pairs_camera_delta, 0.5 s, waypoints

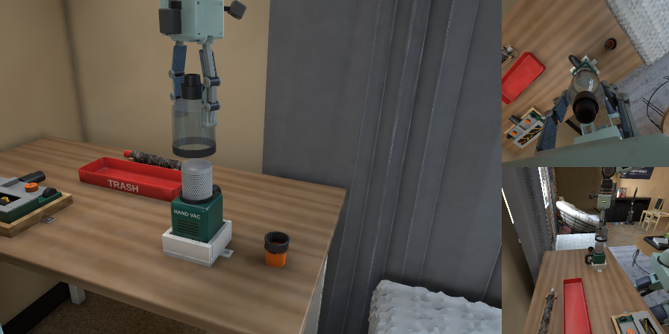R -99 -99 644, -3 92 39, 69 30 -66, 73. Base. Camera 448, 3 -92 -39

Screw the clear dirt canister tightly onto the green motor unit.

position x=+2 y=+34 z=+19 rotation rx=+0.0 ry=+0.0 rz=-0.2 grip=-6 | base forward=+0 left=+0 turn_left=+0.0
